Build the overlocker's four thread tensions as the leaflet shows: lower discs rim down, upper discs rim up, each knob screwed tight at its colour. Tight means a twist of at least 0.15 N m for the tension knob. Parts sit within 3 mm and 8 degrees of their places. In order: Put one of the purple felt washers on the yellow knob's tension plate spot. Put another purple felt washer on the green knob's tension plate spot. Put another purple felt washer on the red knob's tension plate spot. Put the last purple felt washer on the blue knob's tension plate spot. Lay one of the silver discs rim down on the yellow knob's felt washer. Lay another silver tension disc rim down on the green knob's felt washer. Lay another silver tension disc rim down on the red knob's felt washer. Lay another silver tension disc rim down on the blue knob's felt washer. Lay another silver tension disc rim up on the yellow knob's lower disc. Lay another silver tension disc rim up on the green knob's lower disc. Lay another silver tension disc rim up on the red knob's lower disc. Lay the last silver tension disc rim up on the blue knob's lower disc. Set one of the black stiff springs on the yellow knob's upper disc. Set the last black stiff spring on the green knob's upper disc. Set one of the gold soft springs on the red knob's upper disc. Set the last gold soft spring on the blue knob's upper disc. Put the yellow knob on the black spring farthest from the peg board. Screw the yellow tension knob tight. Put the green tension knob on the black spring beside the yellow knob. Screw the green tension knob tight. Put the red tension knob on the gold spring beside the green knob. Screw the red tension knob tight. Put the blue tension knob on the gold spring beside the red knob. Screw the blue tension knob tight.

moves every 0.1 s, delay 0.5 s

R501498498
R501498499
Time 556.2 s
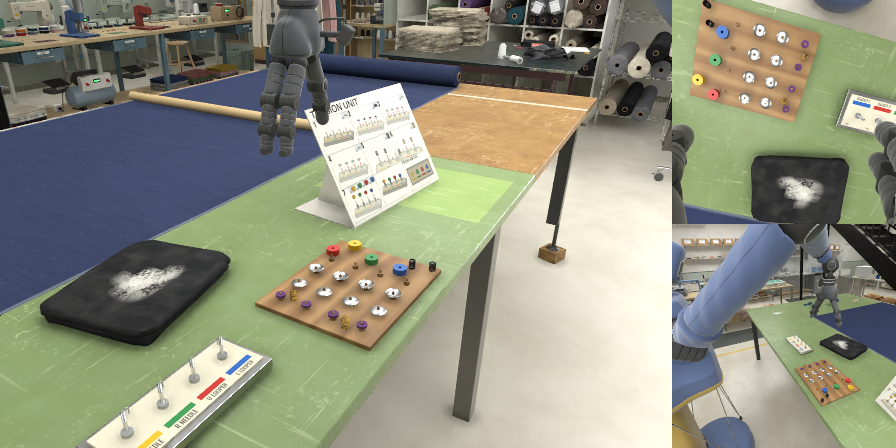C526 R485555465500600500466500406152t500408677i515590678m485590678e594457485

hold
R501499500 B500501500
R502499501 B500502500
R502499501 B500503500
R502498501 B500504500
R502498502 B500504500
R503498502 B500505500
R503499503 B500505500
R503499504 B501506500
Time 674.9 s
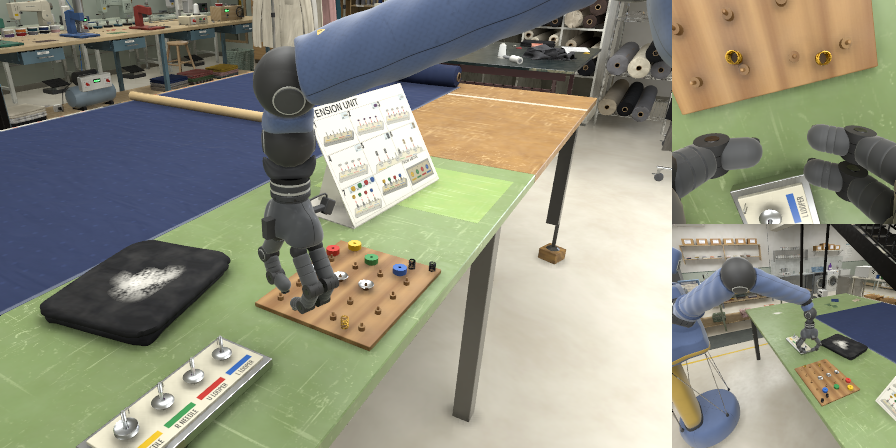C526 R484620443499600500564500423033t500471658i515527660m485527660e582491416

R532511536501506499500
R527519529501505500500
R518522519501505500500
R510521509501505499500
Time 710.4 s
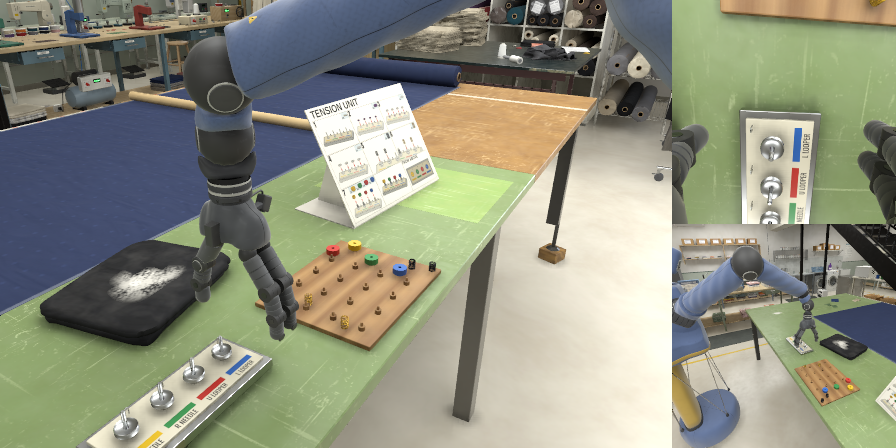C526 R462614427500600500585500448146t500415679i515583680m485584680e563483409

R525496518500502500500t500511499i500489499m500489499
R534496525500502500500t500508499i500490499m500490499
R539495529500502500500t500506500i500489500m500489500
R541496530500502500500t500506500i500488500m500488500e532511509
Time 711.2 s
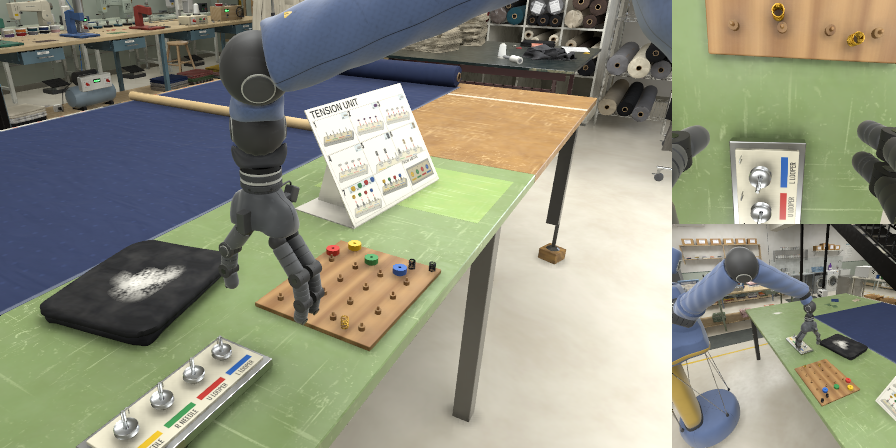C526 R474613437500600500584500446127t500423677i515572678m485573678e573483412

R541495531500502499500t500509500i500488500m500488500
R542495531501503499500t500509500i500488500m500488500
R542495531501503499500t500510500i500488500m500488500
R542495532501503499500t500510500i500488500m500488500
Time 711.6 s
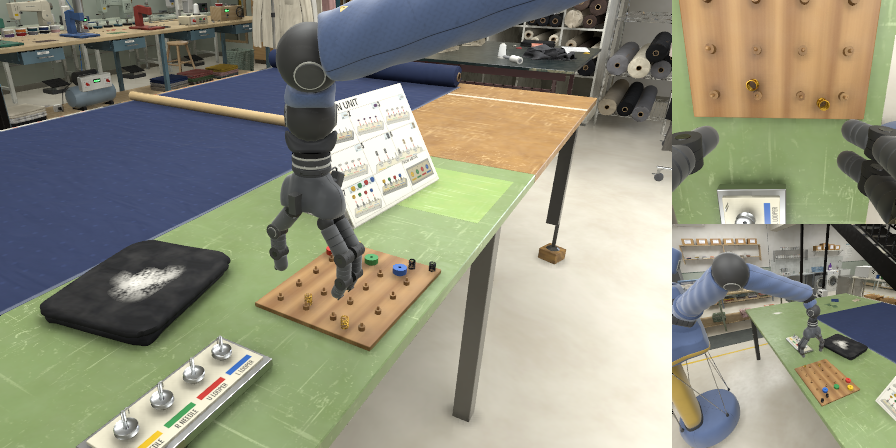C526 R491612451499600500582501443105t500432677i515558678m485559678e588488415

R541495531t500510500i500488500m500488500
R541495531500502499500t500512500i500488500m500488500e516511502
R542496531500503499500t500512500i500488500m500488500e513506500
R541500531501503499500t500512500i500488500m500488500e504495497
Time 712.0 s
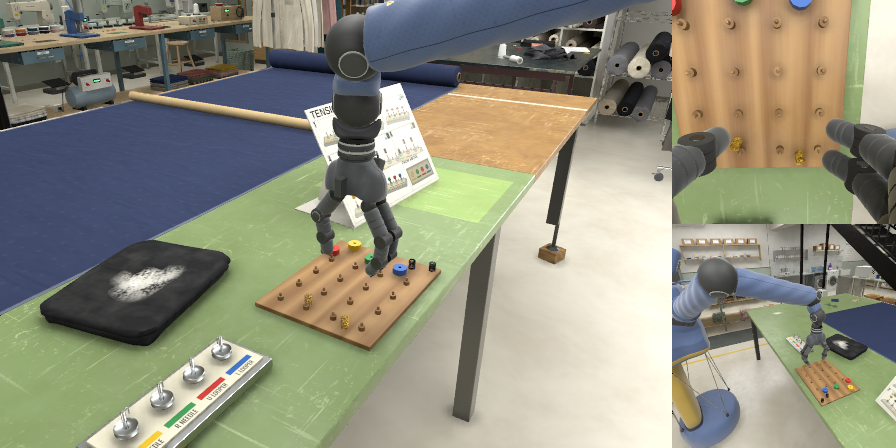C526 R509611465499600500580500440080t500442677i515544678m485545678e601491416

R538503529501503499500t500512500i500495500m500494500e501496498
R532507524t500513500i500495500m500495500e502506502
R525510518501502500500t500513500i500496500m500496500e502511504
R517510511501502500500t500506500i500499500m500499500e500511505
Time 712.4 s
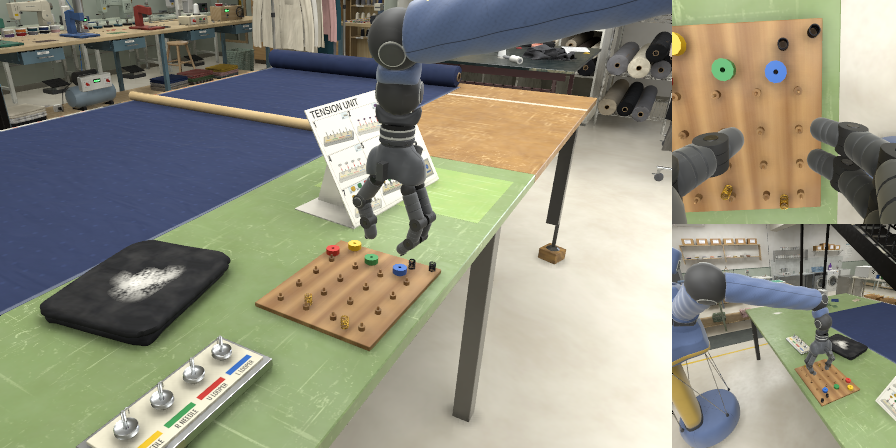C526 R526610480499600499578500438053t500455677i515530678m485531678e612494416

R510509505501502499500t500503499i500495499m500495499
R507508504501502499500t500505500i500499500m500499500
R505509502t500504499i500498499m500498499
R505510501t500501500i500501500m500501500
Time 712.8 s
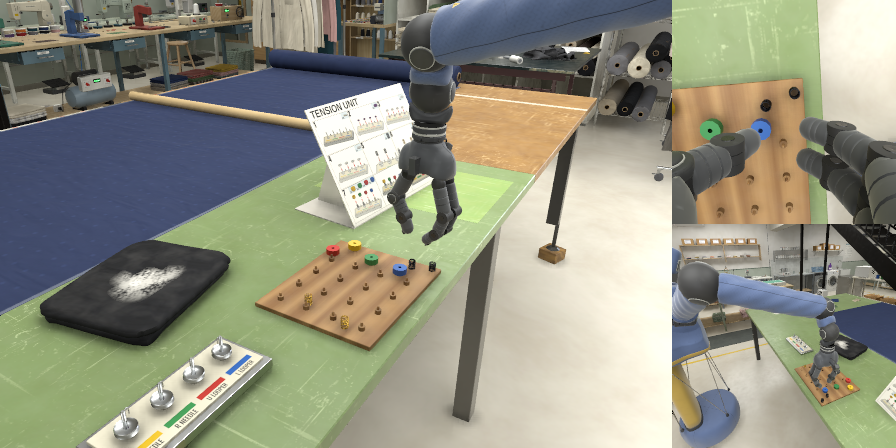C526 R541613492500600499576500435030t500470677i515522678m485522678e615493415

R503510501t500501500i500499500m500499500
R502511500t500503499i500497500m500497500
R501511499t500500501i500501500m500501500
R501510498t500501500i500501500m500501500
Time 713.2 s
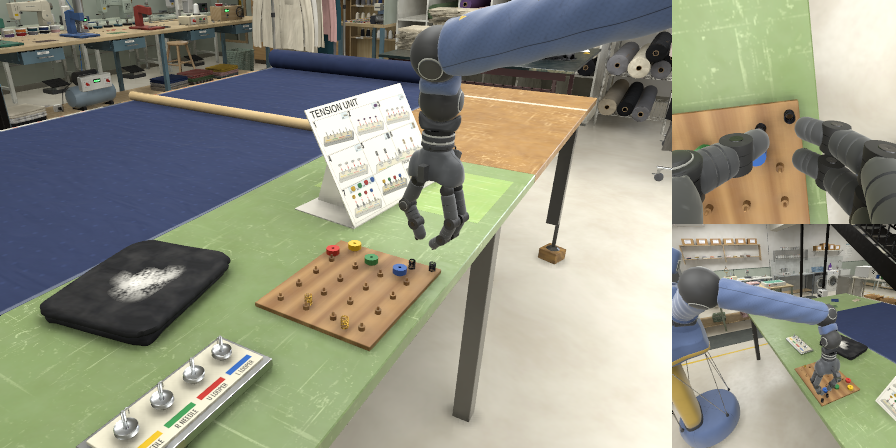C526 R545618495500600500574500433020t500477677i515519678m485519678e616496416

R501506498
hold
hold
hold
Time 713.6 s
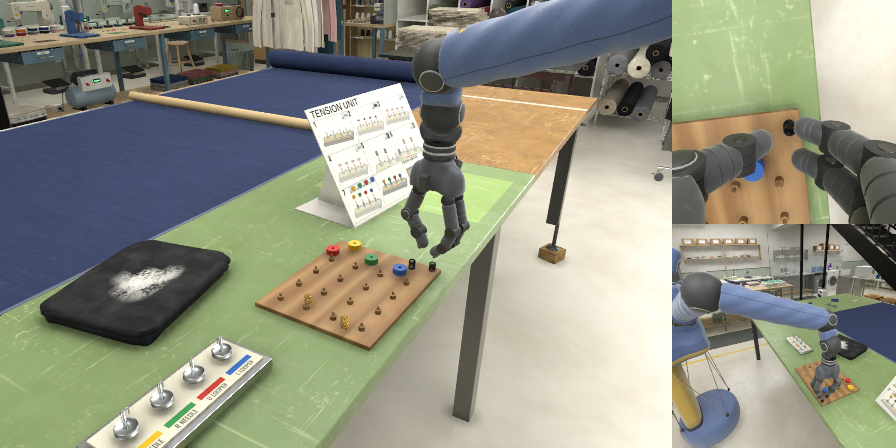C526 R546623496500600500574500433016t500479676i515517678m485517678e616499417

hold
R501502498
R501506497
R501509497
R501509498
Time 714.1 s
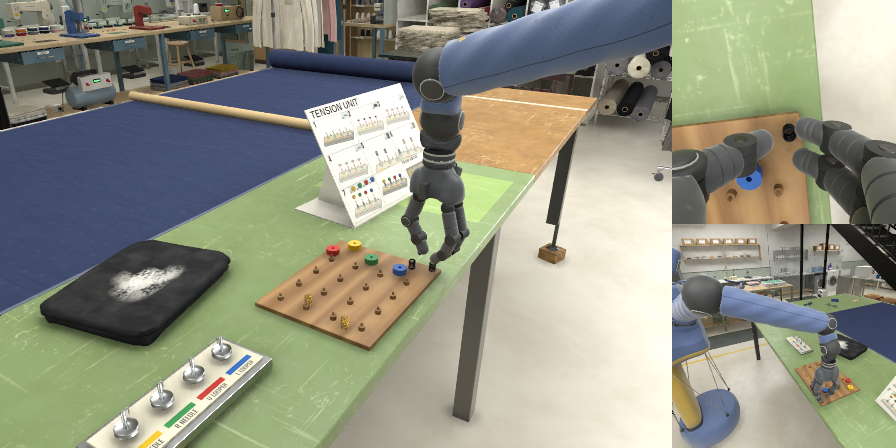C526 R546626496500600500574500433017t500479676i515519678m485519678e616501418

R501508498
R501505498
R501501498
hold
Rt500504500i500497500m500497500
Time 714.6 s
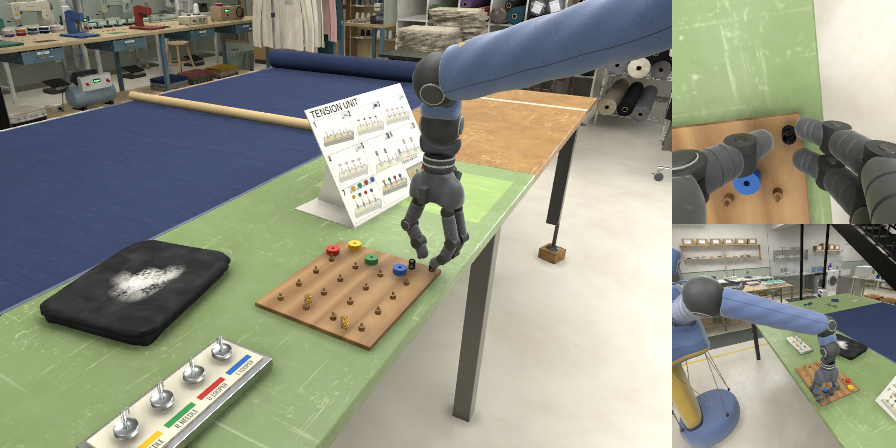C526 R546629496500600500574500433017t500479676i515519678m485519678e617502419

Rt500505500i500496500m500496500
hold
Rt500505500i500496500m500496500
Rt500505500i500496500m500496500
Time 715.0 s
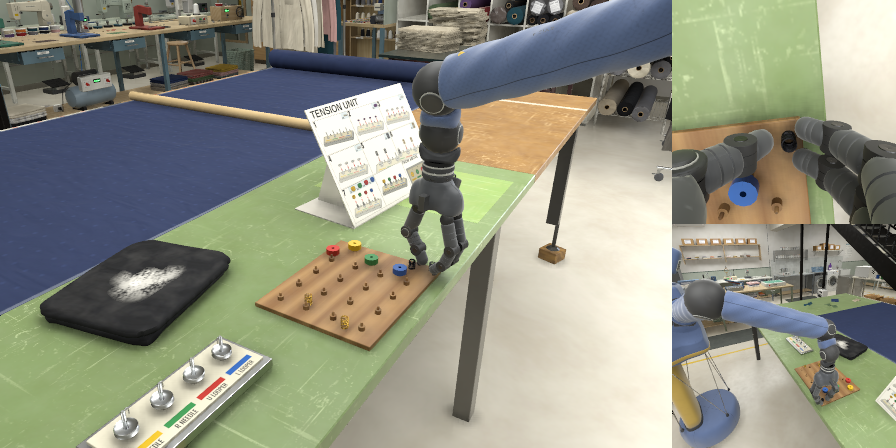C526 R546632496500600500574500433017t500479676i515519678m485519678e617504419

Ri500496500m500496500
Rt500505500i500496500m500496500
Rt500499500i500495500m500501500
Rt500499500i500495500m500501500
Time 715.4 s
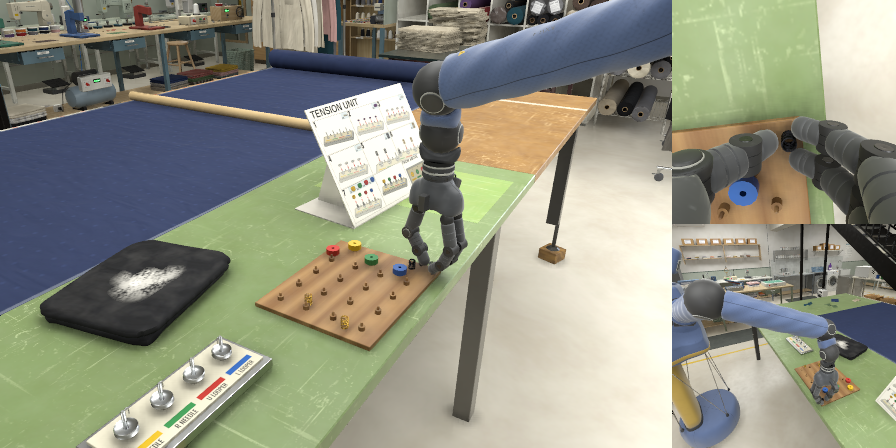C526 R546632496500600500574500433009t500484676i515515678m485515678e617504419

Rt500502499i500499499m500499499
Rt500504499i500500499m500497500
hold
hold
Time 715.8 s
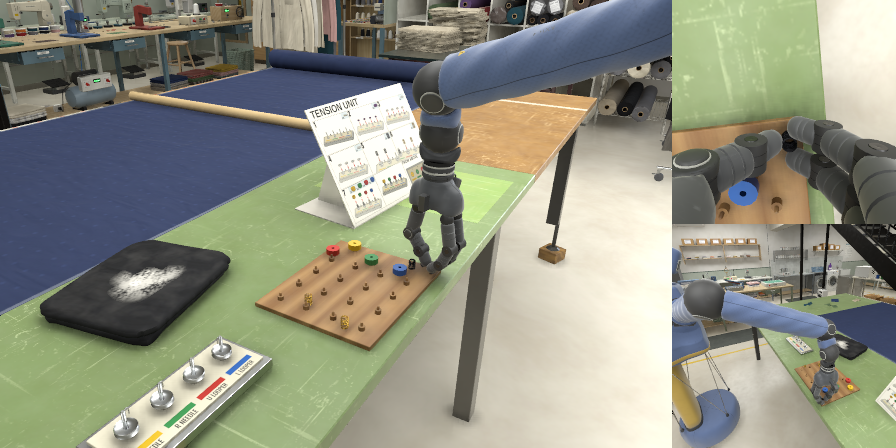C526 R546632496500600500574500433002t500488677i515512678m485512678e617504419

Ri500499500m500497499
hold
hold
R501494498
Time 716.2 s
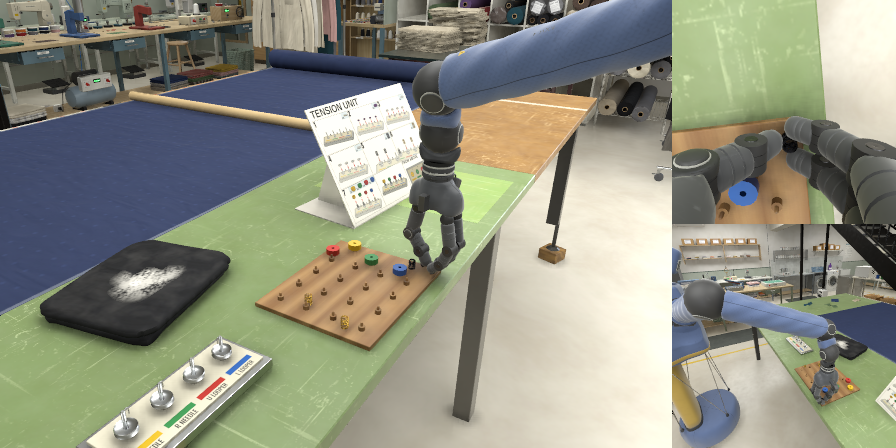C526 R546632496500600500574500433001t500488677i515510678m485513678e617504419

R501488498
R499477497
R495468494500499501500
R485464484
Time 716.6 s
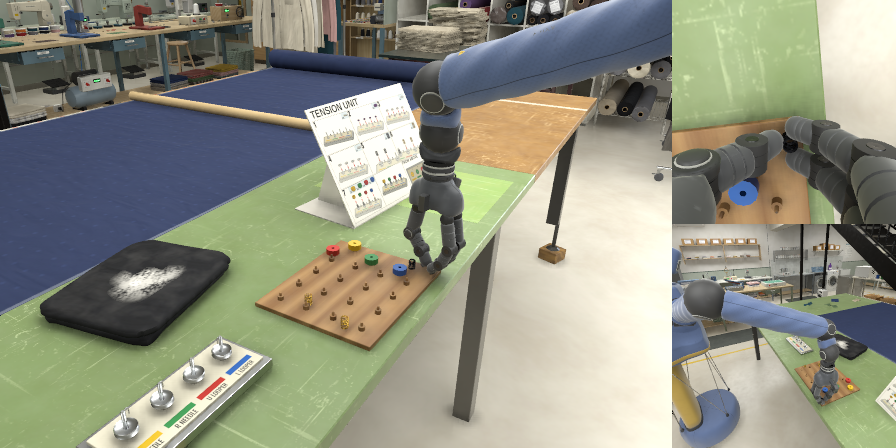C526 R546632496500600500574500433001t500488677i515510678m485513679e617504419

R476468474500498500500
R467478467
R463491463500498499500
R462498462
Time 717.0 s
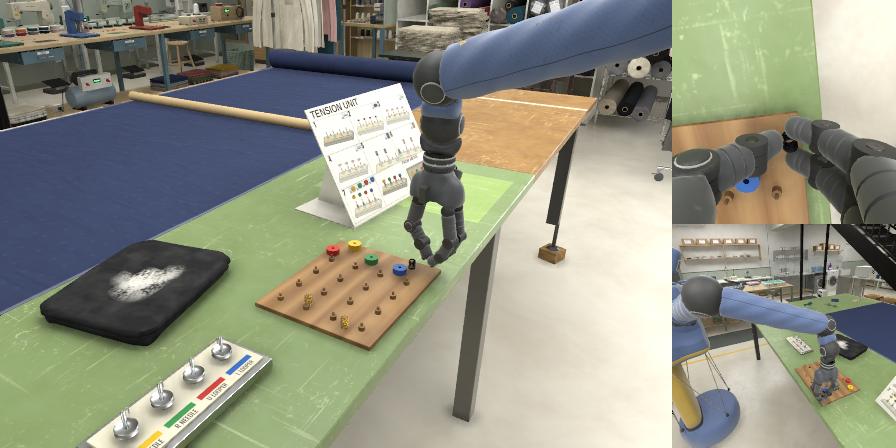C526 R546625495500600500574500433001t500488677i515510678m485513679e617501418

R462499462499498500500
R462498461499498501500
R462497461
R462497461499498501500
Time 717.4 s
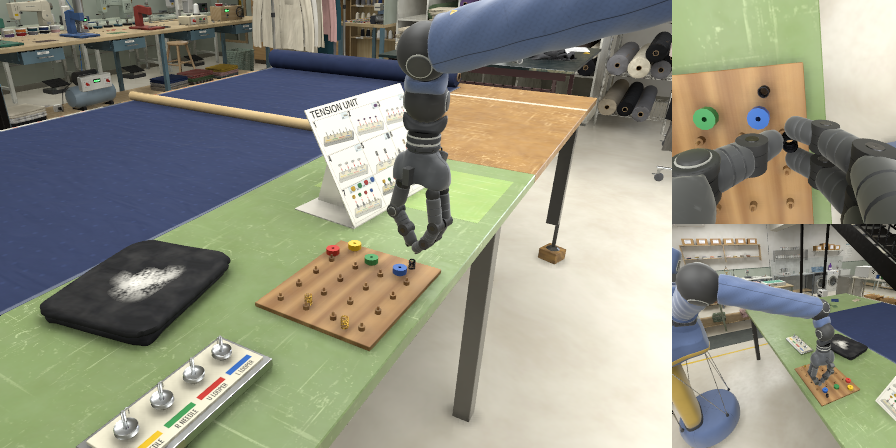C526 R534615484500600501576501435001t500488677i515510678m485513679e616494415

R462498461499498501500
R462498462500498501500
R462498462500498501500
R461498461499498501500e470498500
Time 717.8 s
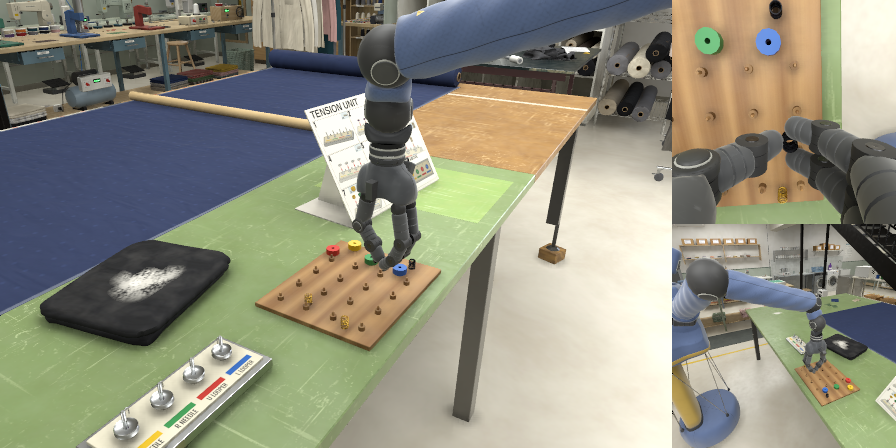C526 R518615468501600501577500437001t500488677i515510678m485513679e609491415

R462498461499498501500e469497499
R462498462499498501500e467496498
R461497462500498501500e465495497
R462498461500498500500
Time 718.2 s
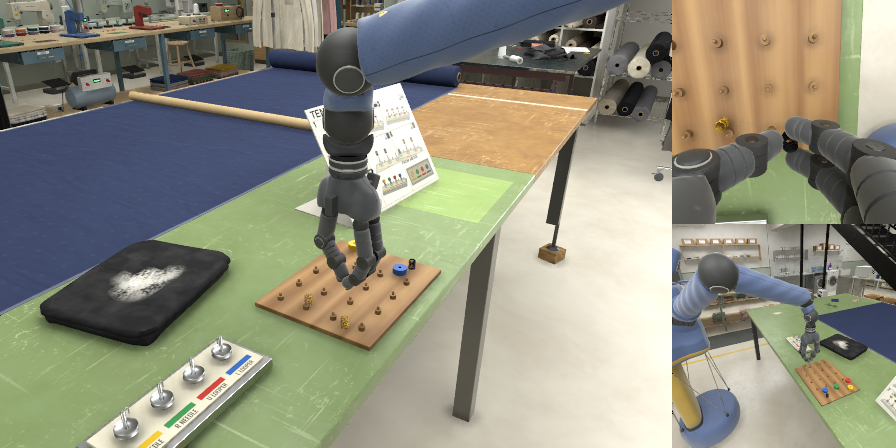C526 R501615452500600501579500439001t500488677i515510678m485513679e599488415

R463498462499498501500
R462498462499498501500
R463498463500498501500
R461498462500498501500
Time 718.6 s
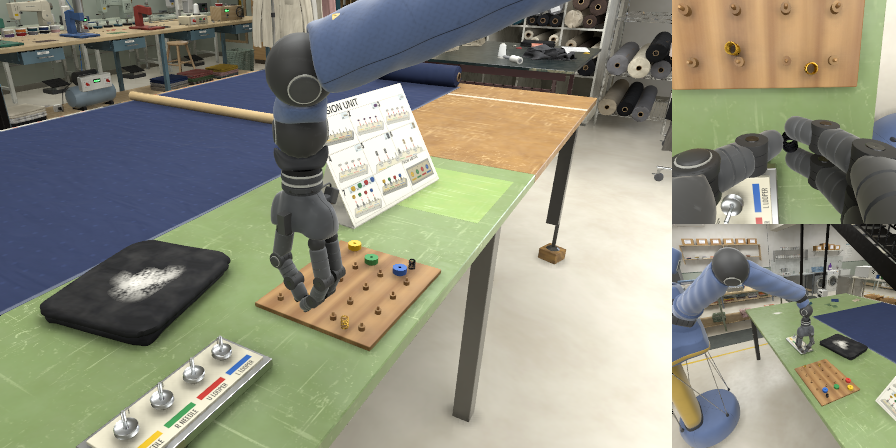C526 R485615435500600501581500441001t500488677i515510678m485513679e586484413

R462498462499498501500
R462497462
R462498462500498501500e462502489
R462499463
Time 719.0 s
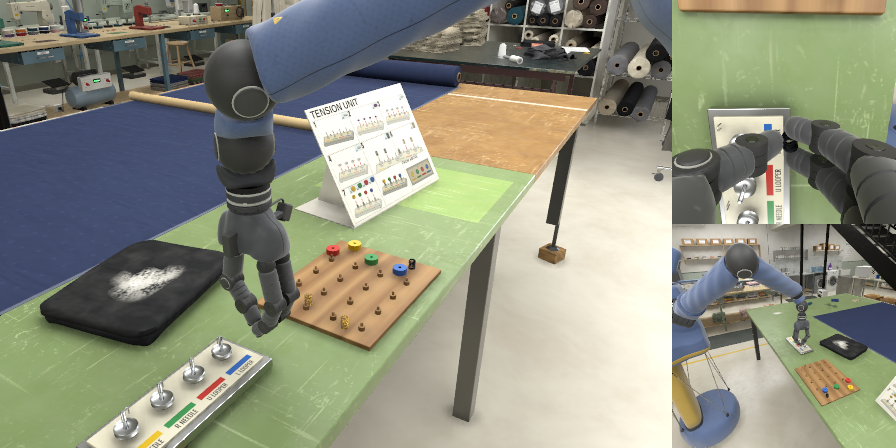C526 R468615419501600501583500444001t500488677i515510678m485513679e570480410

R463500464500498501500
R466500466e468514494
R472501472499499500500e474519499
R481504480499499500500e480514499
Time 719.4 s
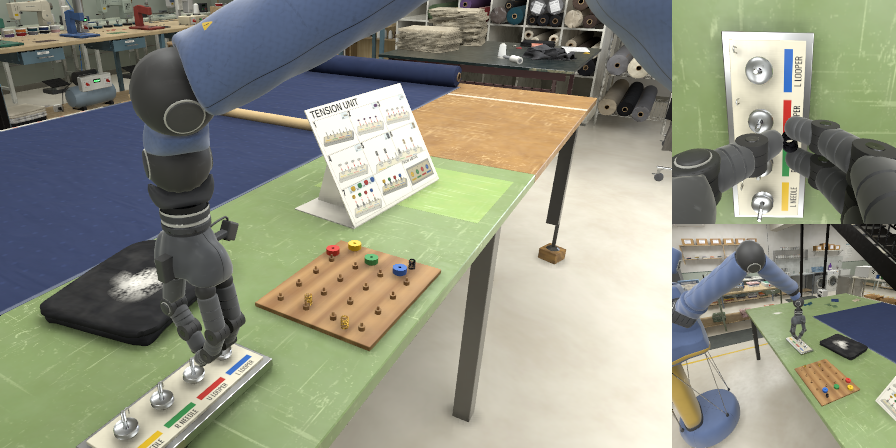C526 R451615402500600500584500446001t500488677i515510678m485513679e552477403

R487504486500498501500
R494502492
R499499496
hold
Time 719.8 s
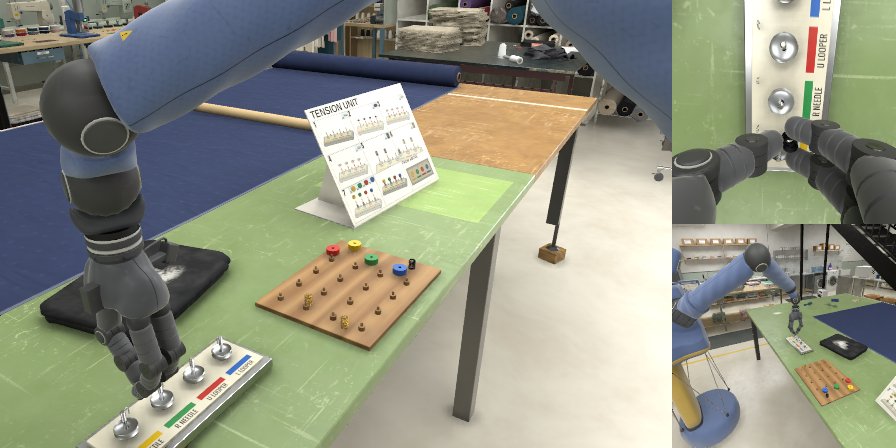C526 R436615388500600501585500448001t500488677i515510678m485513679e537478398

hold
hold
R500498499
R500498499
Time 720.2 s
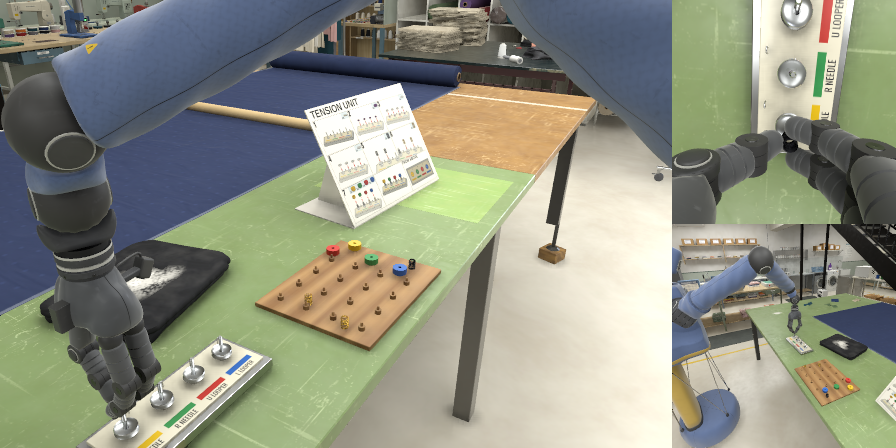C526 R431617383500600501586500449001t500488677i515510678m485513679e530481396

R500499499
hold
R501501499
R501502499
R501503499
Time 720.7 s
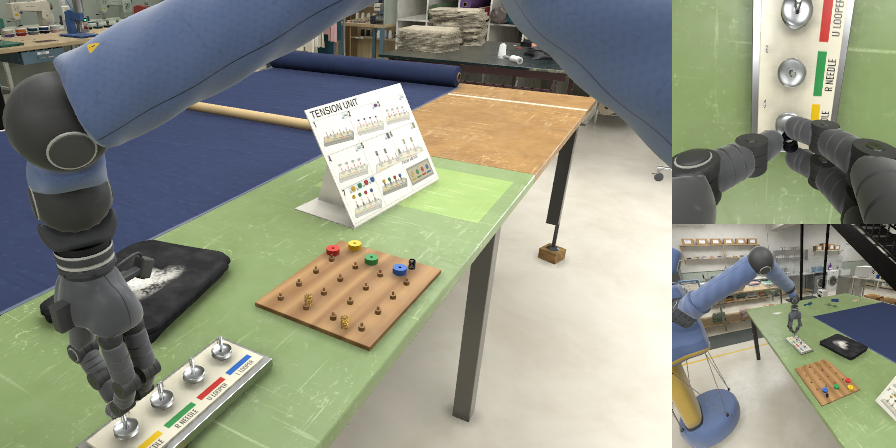C526 R431617383500600500586500449001t500488677i515510678m485513679e530481396

R501503499
R501503499
R501503499
R501503500
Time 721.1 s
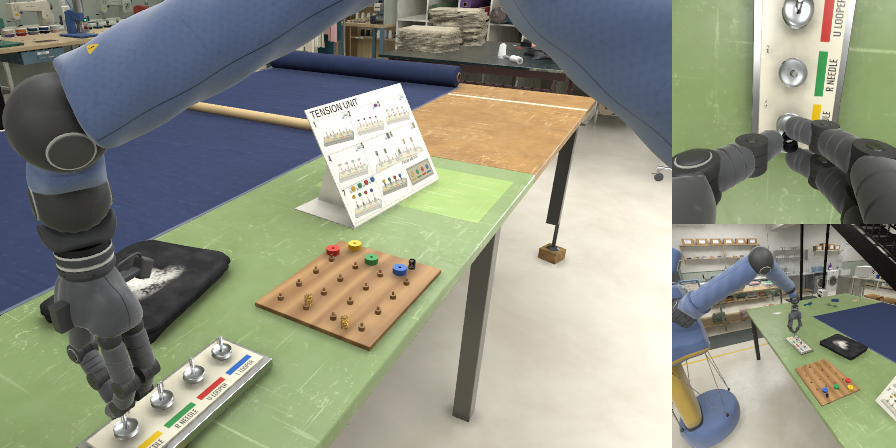C526 R431618383500600500586500449001t500488677i515510678m485513679e530482396

R501503500
R501503500
R502503499
R502504499
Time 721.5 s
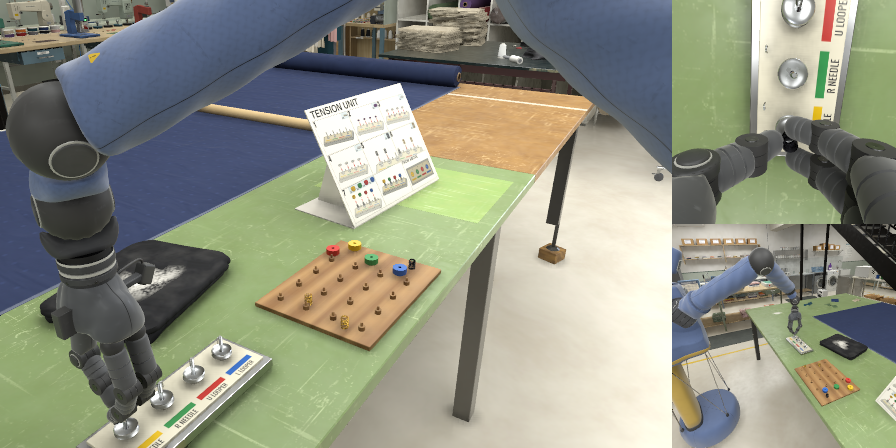C526 R431620383500600500586500449001t500488677i515510678m485513679e530483397

R501504499
R501504499
R501503499
R501502499
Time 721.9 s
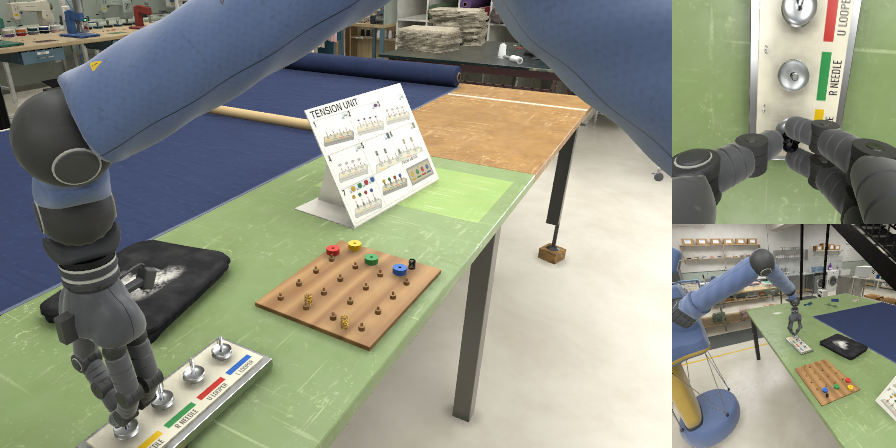C526 R431622384500600500586500449001t500488677i515510678m485513679e529484397

R501501499
hold
hold
hold
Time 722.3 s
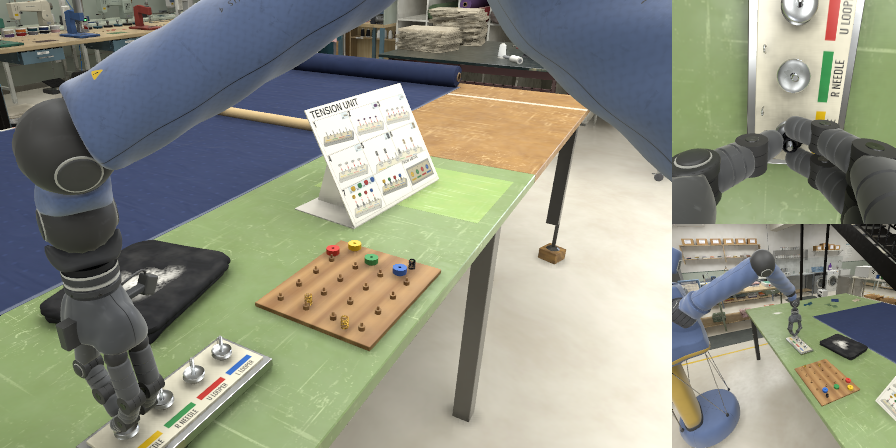C526 R431624383500600500586500449000t500488677i515510678m485512678e529485397

hold
Rt500501500m500499500
Rt500499500i500501500m500501500
Rt500498500i500502500m500502500
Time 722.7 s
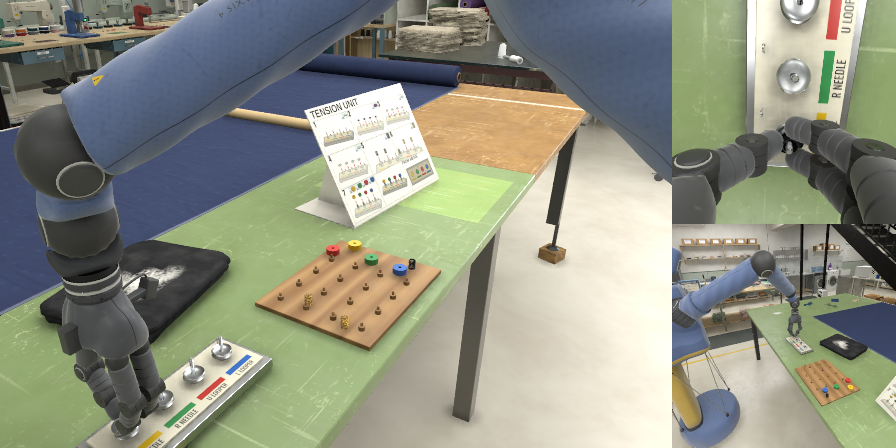C526 R431625383500600500586500449000t500488677i515510678m485512678e528485398

Rt500497500i500504500m500503500
Rt500496500i500505500m500505500
Rt500493499i500507500m500507499
Ri500506500
Rm500502500
Rt500499500
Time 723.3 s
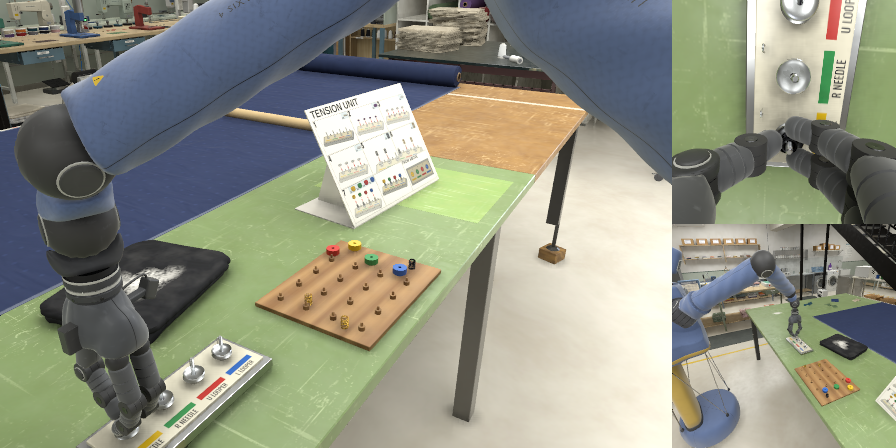C526 R432625383500600500586500449003t500487677i515510678m485513679e528485398

hold
R501494499m500499500
R501487499
R505478504
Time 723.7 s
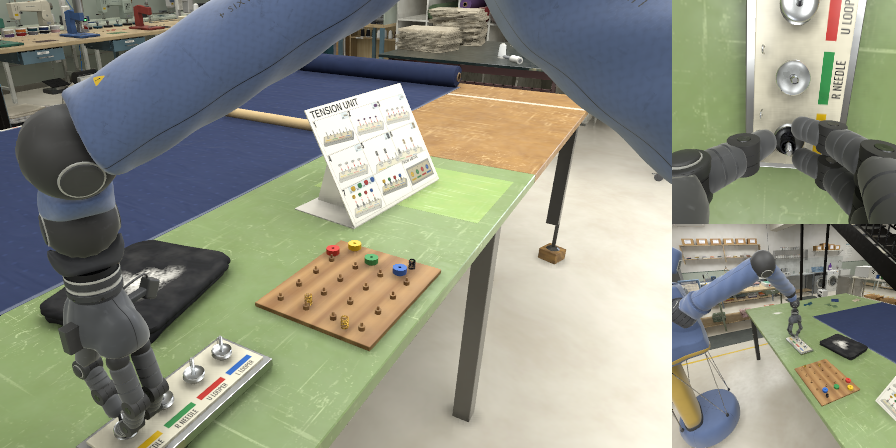C526 R432625384500600500586500449015t500481676i515517678m485520678e528485398

R511472510e517493504
R522477522500499500500
R533488533
R538496538500499499500
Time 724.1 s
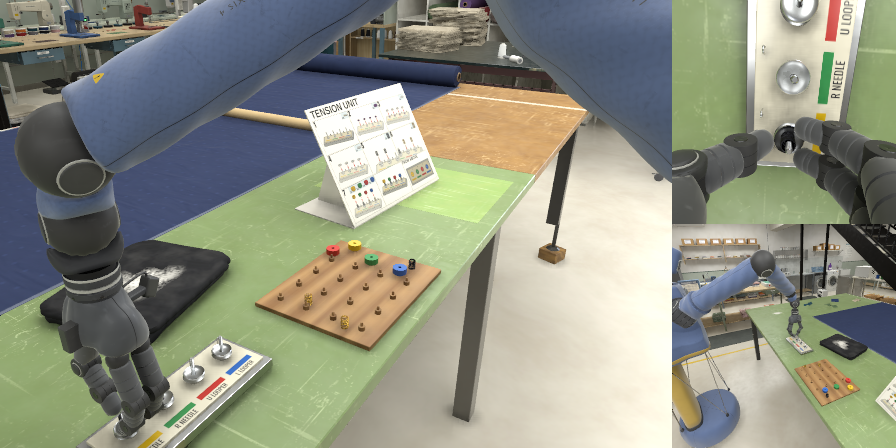C526 R432624384500600500586500449017t500479676i515518678m485520678e529485397

R539498539500498499500
R538498538e536508517
R538498538500499500500
R538498539501498500500
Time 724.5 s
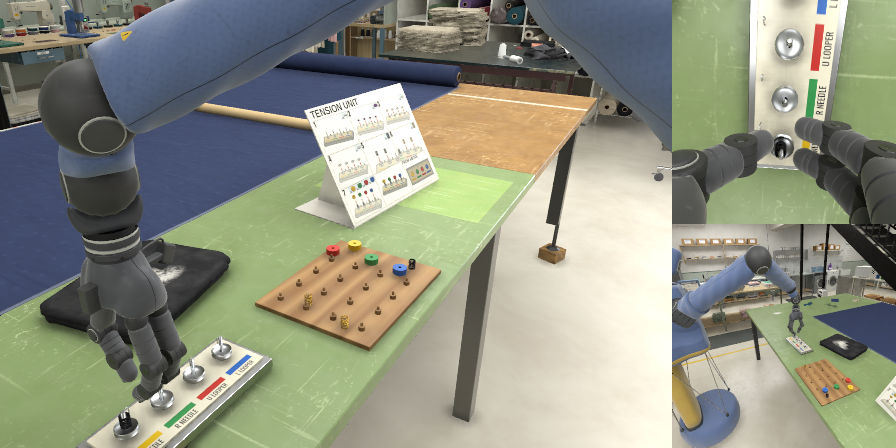C526 R438615391499600500587501450017t500479676i515519678m485519678e537481399

R538499539
R538498539501499499500
R538498539500498499500
R538498539e532512510
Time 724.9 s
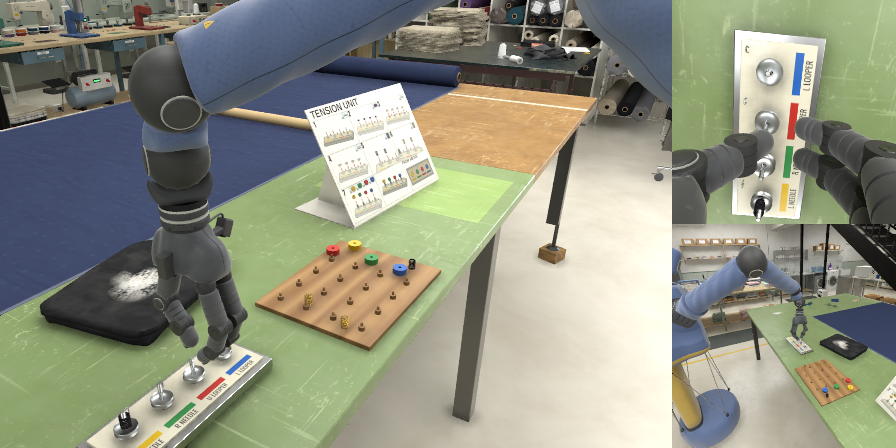C526 R454614408499600500588500452017t500479676i515519678m485519678e554482406

R539499539501498500500
R538499539
R538498538501498499500
R538498539
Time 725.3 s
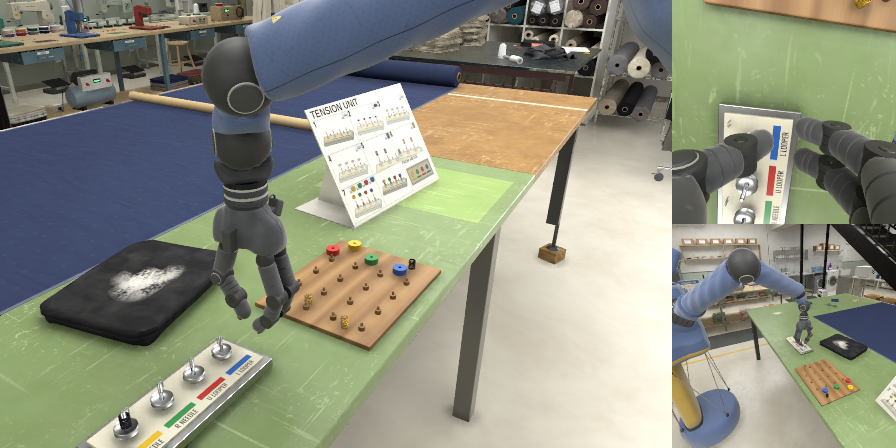C526 R470614426499600500589500454017t500479676i515519678m485519678e570484412

R537498538501499499500
R539498540501498499500
R539498539e519511504
R538498538501498500500e517512504
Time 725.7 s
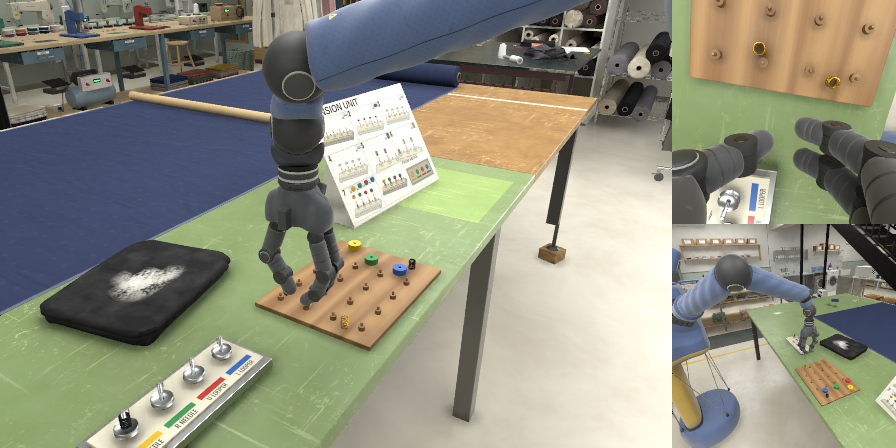C526 R486615444499600499590501457017t500479676i515519678m485519678e586489415

R537498538e513508502
R539498540501499499500e509508502
R538498539501499499500
R538502538501498499500
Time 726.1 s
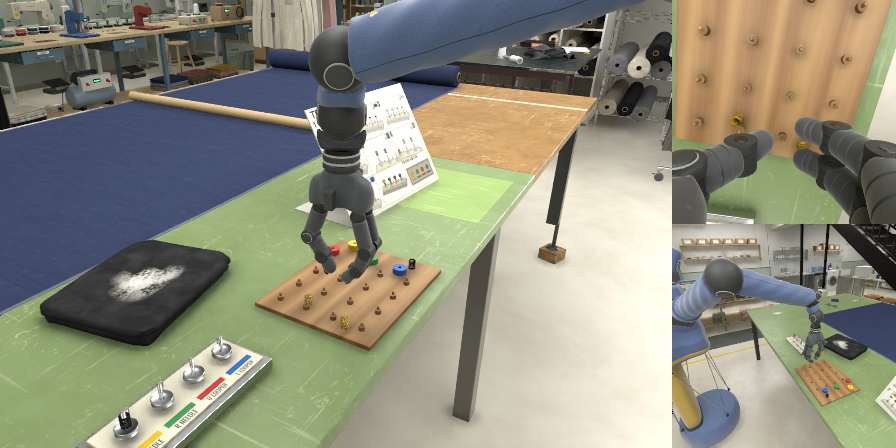C526 R503615461500600499591500459017t500479676i515519678m485519678e597491417

R537506537
R532512532
R526518526501499500500
R517519516
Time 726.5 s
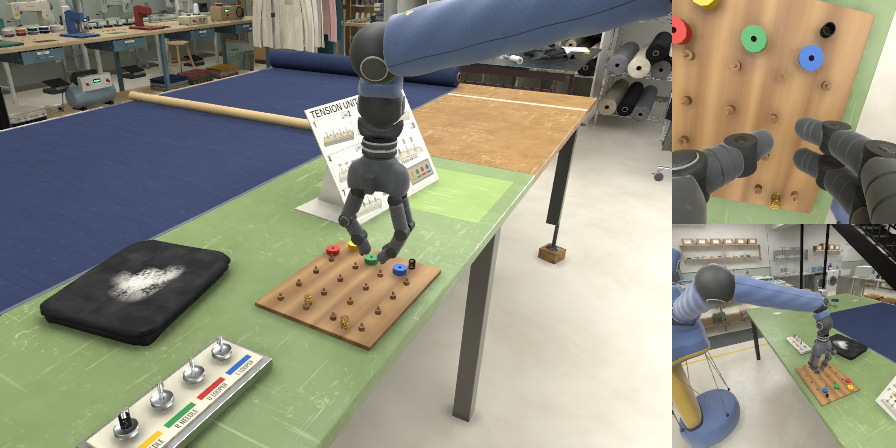C526 R519615479499600499592500461017t500479676i515519678m485519678e605495418

R508517506501499500500
R503510500501499499500
hold
hold
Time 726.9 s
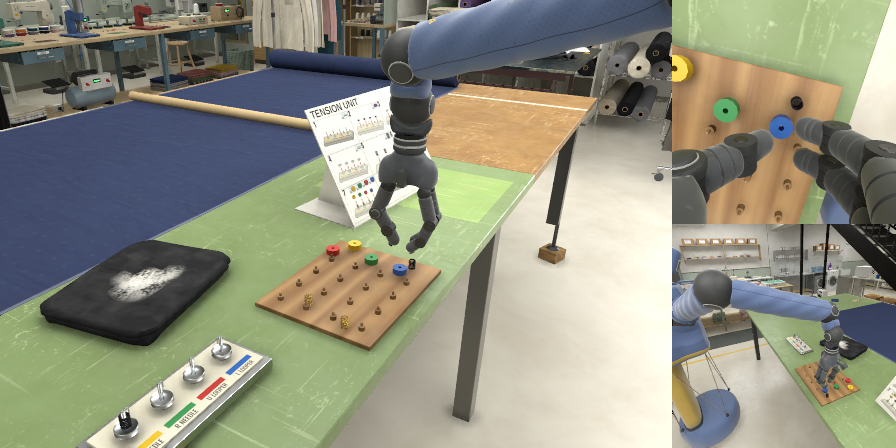C526 R533619494500600499593500463017t500479676i515519678m485519678e608498418

hold
R501502498
R501507498
R501509498
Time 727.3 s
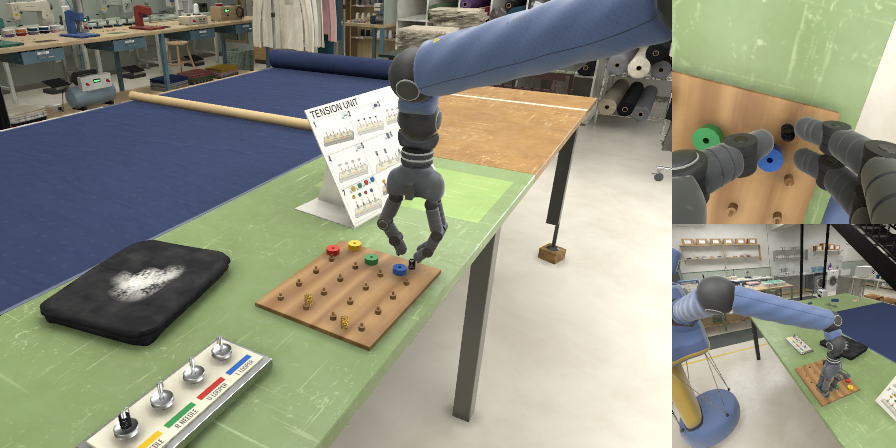C526 R536626498500600500593500464017t500479676i515519678m485519678e608502420

R500508498
R500506498
R501504498
R501502498
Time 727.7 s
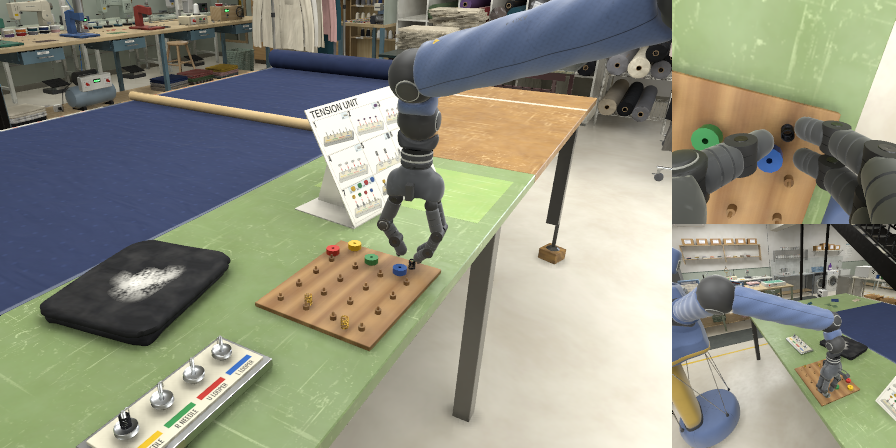C526 R536627497500600500593500464017t500479676i515519678m485519678e607502420

hold
hold
Rt500504500i500497500m500495499
Ri500496500
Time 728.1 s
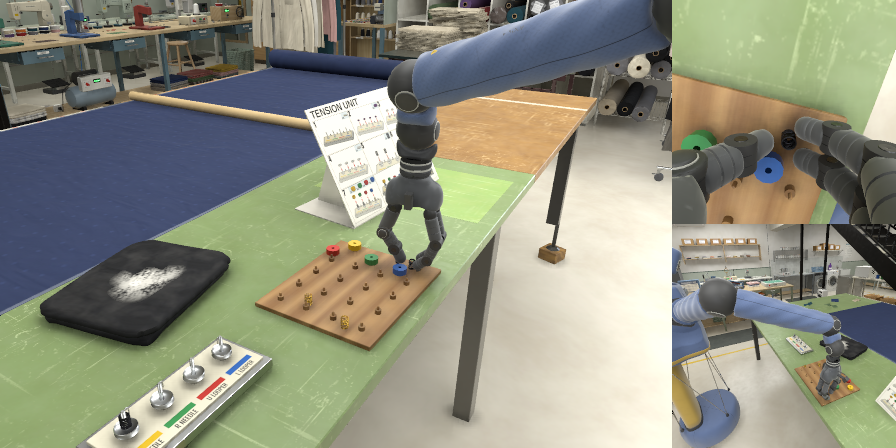C526 R536631497500600500593500464017t500479676i515519678m485519678e607504421

Rt500504500m500495500
Rt500504500i500496500m500496500
Rt500504500i500496500m500496500
Rt500504500i500496500m500495500
Rt500504500i500496500m500495500
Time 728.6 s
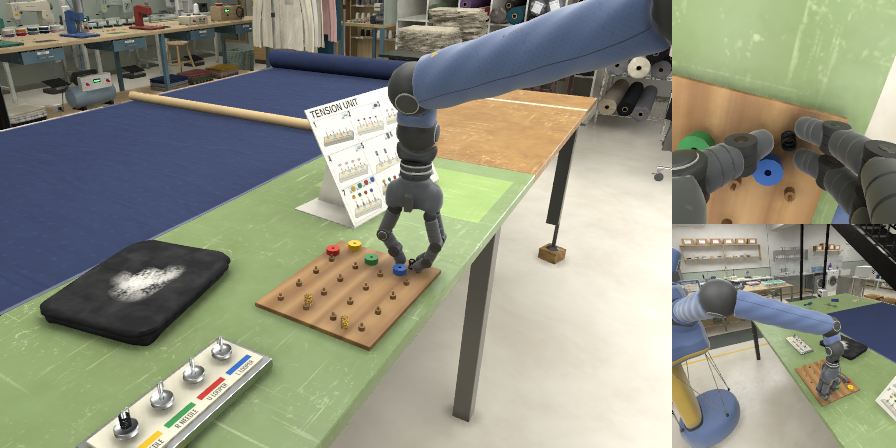C526 R536632497500600500593500464016t500480676i515518678m485519678e607505421

Rt500499500i500495500m500499500
Rt500499500i500495500m500501500
Rt500502499i500499499m500498499
Rt500504499i500501499
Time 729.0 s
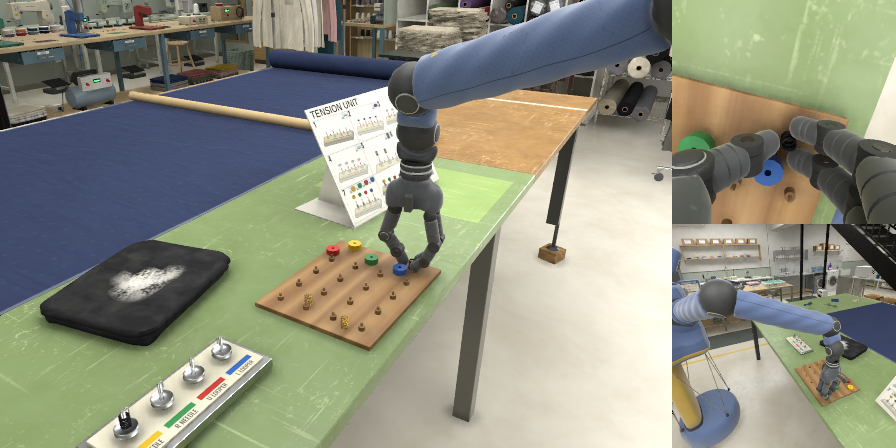C526 R536632497500600500593500464006t500485676i515513678m485513678e607505421

Rm500497499
hold
Ri500499500
hold
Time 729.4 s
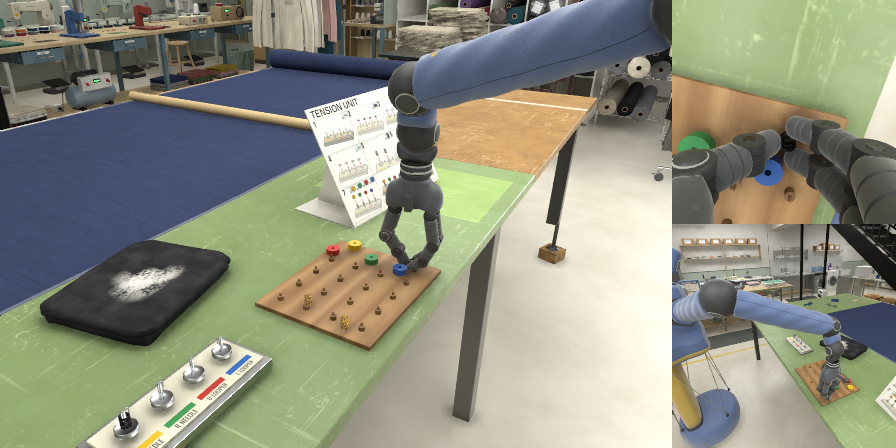C526 R536632497500600500593500464003t500485677i515510678m485511678e607505421

hold
R501493498
R501486498
R499475497e501496498
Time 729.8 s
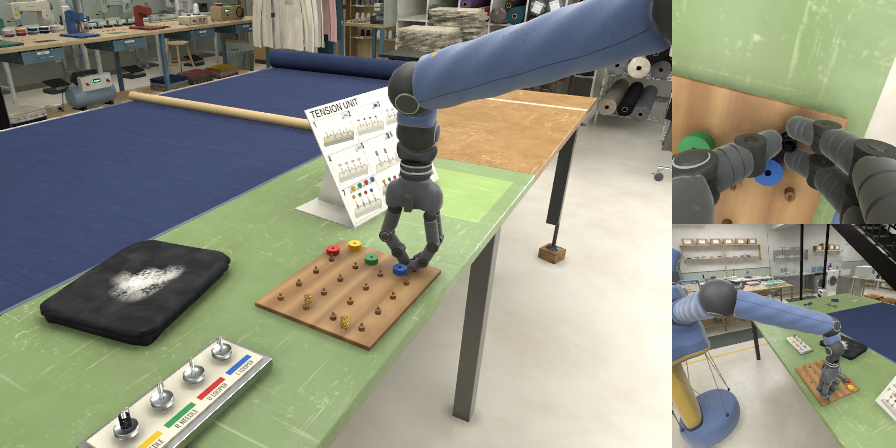C526 R536632497500600500593500464002t500487677i515511678m485511678e607505421

R496467493500501500500e499491497
R486465483
R475467473500501500500
R467478465500501500500
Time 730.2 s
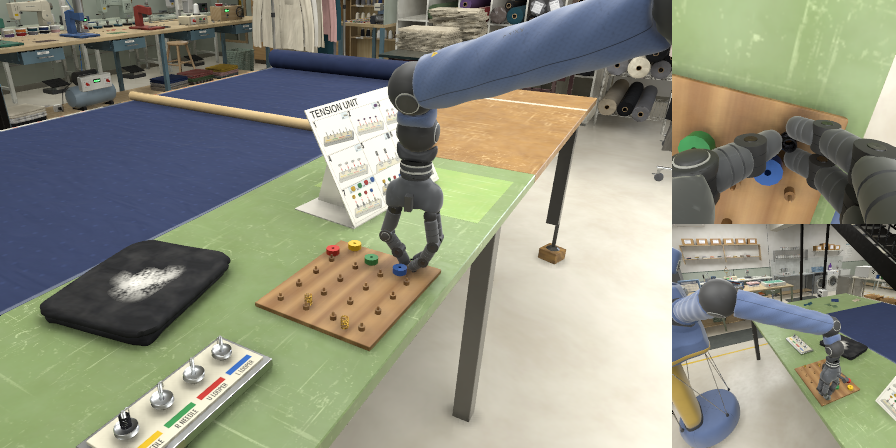C526 R536631497500600500593500464002t500487677i515511678m485511678e607505421

R464490461500502500500
R463498460
R462499460499501500500
R462498460499501500500
